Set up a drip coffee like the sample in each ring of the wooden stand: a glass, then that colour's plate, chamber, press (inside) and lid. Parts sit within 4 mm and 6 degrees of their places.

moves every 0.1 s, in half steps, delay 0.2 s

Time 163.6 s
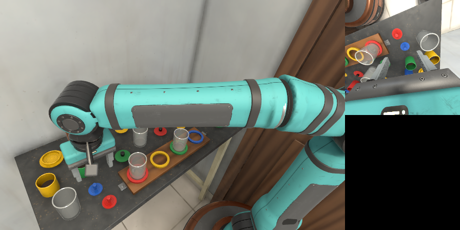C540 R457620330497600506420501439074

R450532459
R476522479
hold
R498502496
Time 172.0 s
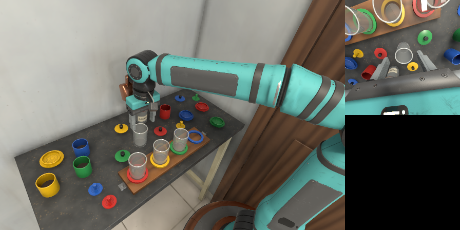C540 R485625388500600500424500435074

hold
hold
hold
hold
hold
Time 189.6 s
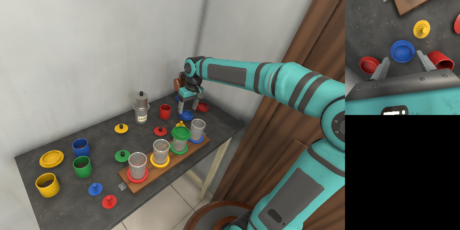C540 R534643440500600500414500449074

R501528498
R500522500
R501516498
hold
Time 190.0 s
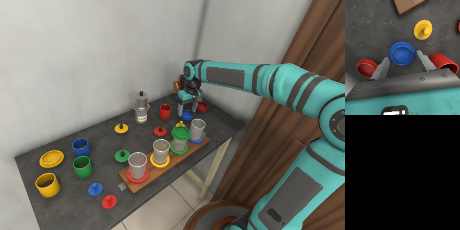C540 R534648440500600500414500449074

hold
hold
hold
R500498500502500501460
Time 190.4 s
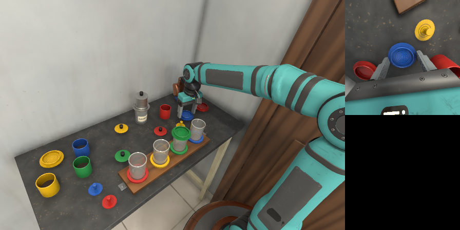C540 R534650440500600500414500449074

R500498500502500501460
R501498498500500500460
R501498498500500500490
R501486498500500500490
R501464498500500500490
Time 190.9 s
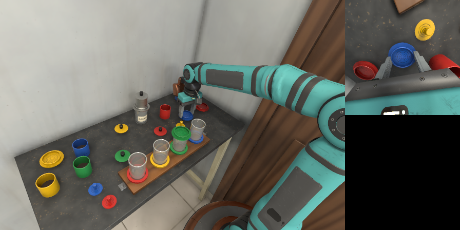C540 R534650440500600500414500449059

R503434490
R506406478
R507392460
R511392439
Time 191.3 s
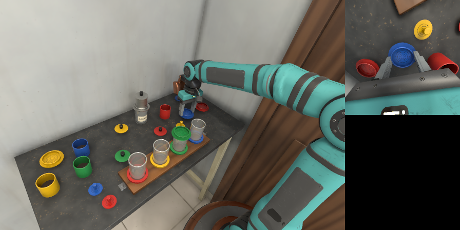C540 R534646440500600500414500449058

R515402420
R520416405
R523428392
R522438381
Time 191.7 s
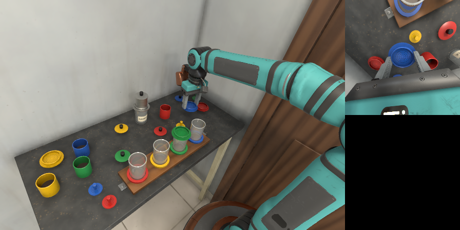C540 R536629431500600500414500449058

R523450379
R523466388
R519488409
R514512438
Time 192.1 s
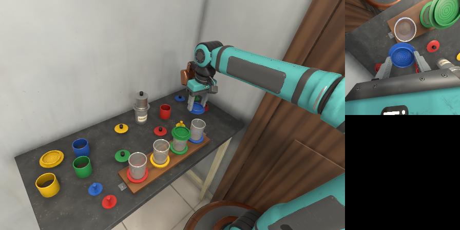C540 R539618413500600501414500449058

R507522465
R502520485
hold
hold
